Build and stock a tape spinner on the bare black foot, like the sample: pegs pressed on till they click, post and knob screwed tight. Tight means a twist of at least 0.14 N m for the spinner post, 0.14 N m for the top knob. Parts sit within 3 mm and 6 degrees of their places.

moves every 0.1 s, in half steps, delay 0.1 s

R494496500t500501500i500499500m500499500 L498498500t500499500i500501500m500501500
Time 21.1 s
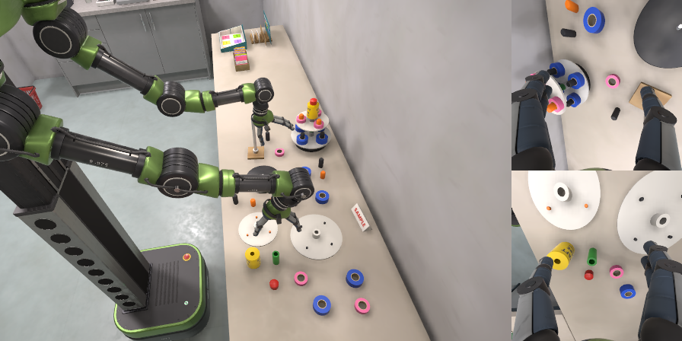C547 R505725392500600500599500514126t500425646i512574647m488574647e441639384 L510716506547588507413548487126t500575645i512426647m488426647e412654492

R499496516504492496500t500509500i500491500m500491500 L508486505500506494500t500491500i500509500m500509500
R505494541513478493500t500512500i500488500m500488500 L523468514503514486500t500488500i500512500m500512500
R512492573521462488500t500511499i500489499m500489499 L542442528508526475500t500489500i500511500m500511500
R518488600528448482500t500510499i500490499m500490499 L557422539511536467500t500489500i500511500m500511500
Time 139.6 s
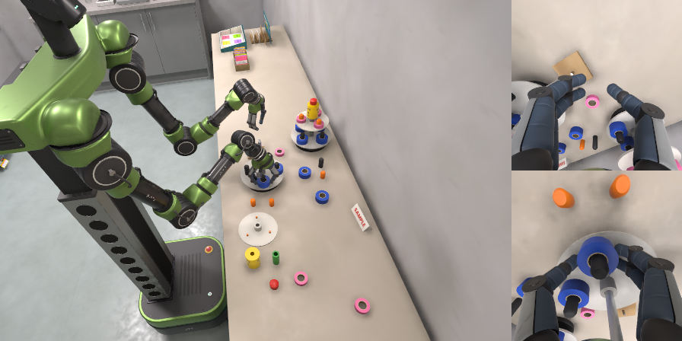C547 R494743464498600501401498510048t500468645i512533647m488532647e419713408 L489727539500600500558500581030t500524645i512476647m488476647e408715502

R510498501500476498500
R512498501500476500500
R514498503500476500500
R516498503502478500500
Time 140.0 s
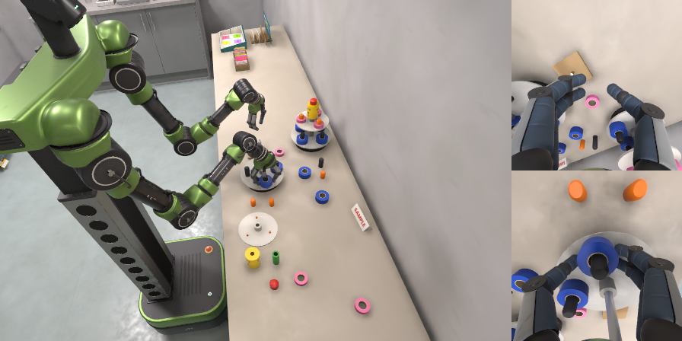C547 R496743465498600500400498495048t500468645i512533647m488532647e419713407 L489727539500600500558500581030t500524645i512476647m488476647e408715502

R514498503502480500500
R510498503502484500500
R506498500
hold
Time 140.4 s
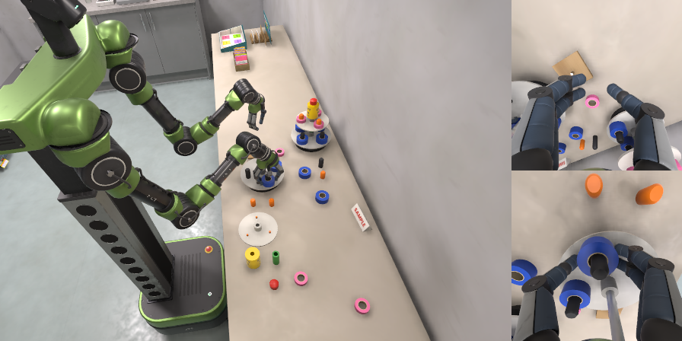C547 R499743465498600500401498483048t500468645i512533647m488532647e421713407 L489727539500600500558500581030t500524645i512476647m488476647e408715502

hold
hold
R498498498t500505499i500495499m500496499 L512500475500504500500
R498492498t500501500i500499500m500499500 L527500450500508500500
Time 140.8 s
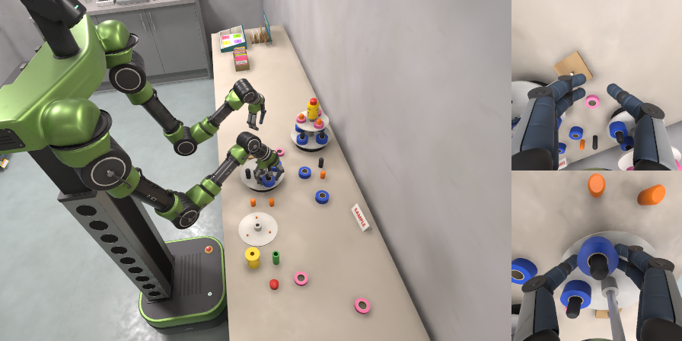C547 R499743466498600501402498483048t500468645i512533647m488532647e421713407 L489727539500600500558500581030t500524645i512476647m488476647e408715502

R498474498t500498500i500501500m500502500 L550502419500514500500
R500454496t500497500i500503500m500503500 L565502404500516500500
R509442487498504500500t500497500i500504500m500504500 L583502403500518500500
R522440471498508500500t500493500i500508500m500508500 L594502412500520500500
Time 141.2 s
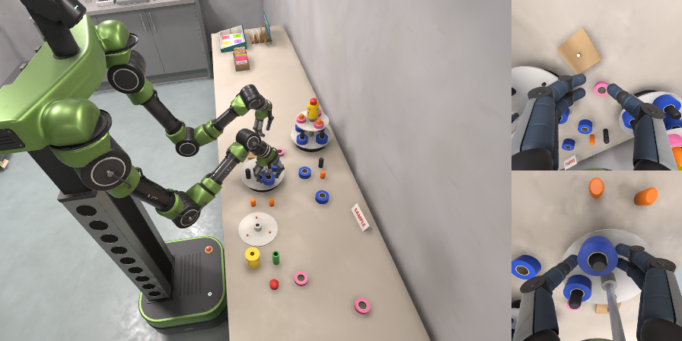C547 R499738465499600501402499483053t500465645i512535647m488534647e422712408 L498727525499600500565500576030t500524645i512476647m488476647e412714500

R541444453500516500500t500489500i500510500m500511500 L607504427500520498500
R558450436500520498500t500496500i500502500m500503500 L616504438500520498500
R567454422500524498500t500499501i500500499m500501500 L620504446498520498500
R572454419498526498500i500499500 L622502450498520498500
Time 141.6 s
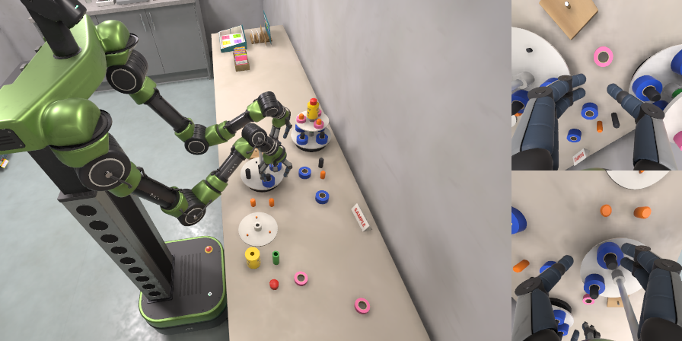C547 R507729457499600500400499492068t500457645i512542647m488542647e427711409 L518728512499600501574500567030t500524645i512476647m488476647e424709496

R569456420498526500500 L621502452500520498500
R565464424498524500500 L621502452500518498500
R554488437500522498500 L621506452500520498500
R541510451500520498500 L619510454498520498500
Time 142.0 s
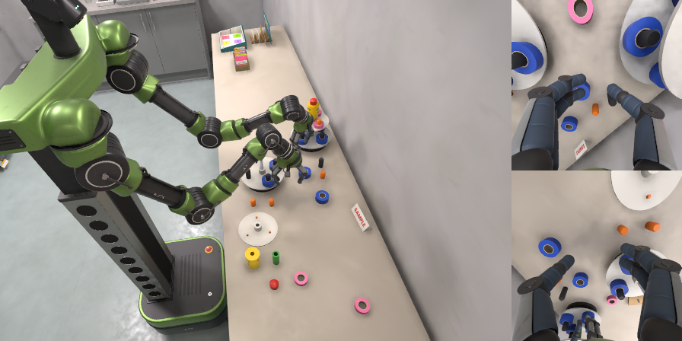C547 R520722443499600500400499508067t500458646i512542647m488542647e435707408 L540729503499600501581501558030t500524645i512476647m488476647e441698494

R522526471500514498500 L603524461500518498500
R509528487 L580538469500514498500
R500520496 L547544483500510498500
L520538493
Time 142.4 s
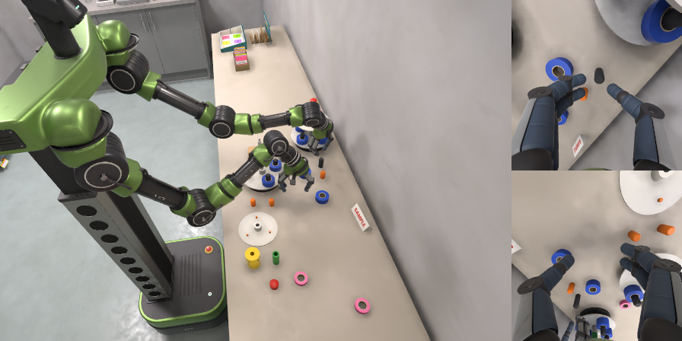C547 R525726438500600500401500516067t500458646i512542647m488542647e437707405 L558735496499600501587501549030t500524645i512476647m488476647e456683491

L504524500
hold
hold
hold
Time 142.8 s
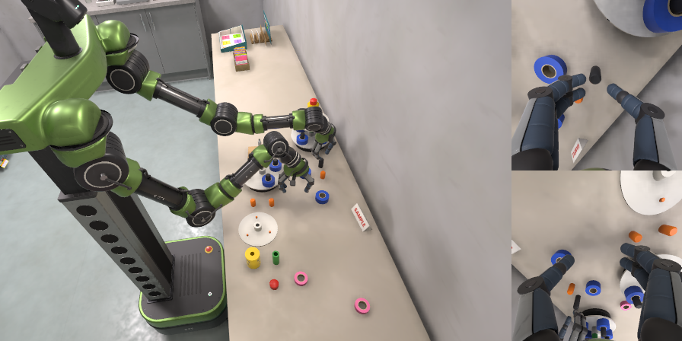C547 R524727438500600500401500516067t500458646i512542647m488542647e437707405 L560739495499600500588500548030t500524645i512476647m488476647e458680490

hold
R498498500500502500500
L496502500
L496520500
L496542500500502498500
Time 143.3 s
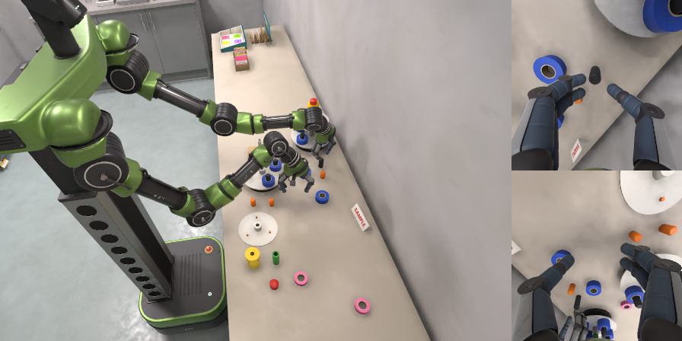C547 R525727438500600500401500517067t500458646i512542647m488542647e437707405 L560739496500600500588500548030t500524645i512476647m488476647e458680491

L496558500
L496564500t500497501i500505500m500505500
L496554500498500500500t500490501i500511500m500511500
L496540500t500491497i500508498m500508498
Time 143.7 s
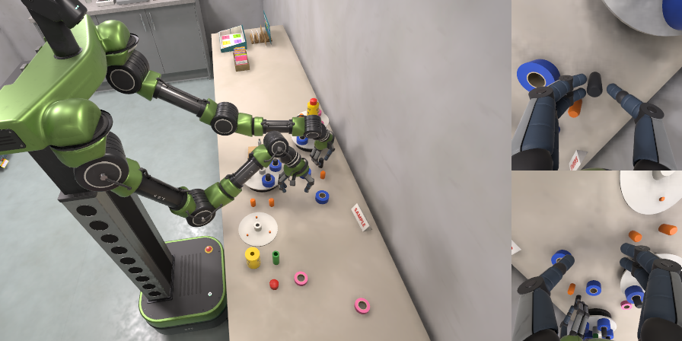C547 R525727438500600500401500517067t500458646i512542647m488542647e437707405 L560750496500600500588500547026t500522646i512479647m488478647e459679491

L496520500t500497500i500503500m500503500
L496508500500500498500t500493498i500505499m500505499
Lt500479491i500517494m500517494
Lt500467480i500527487m500527487
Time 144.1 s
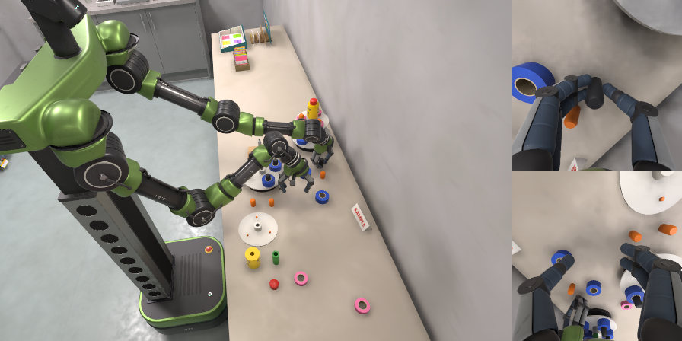C547 R524727438500600500401500517067t500458646i512542647m488542647e437707405 L560754496500600500588500547013t500515645i512485646m488485646e460677491

Lt500465476i500530484m500530484
Lt500467478
Li500531483m500531483
Lt500468480
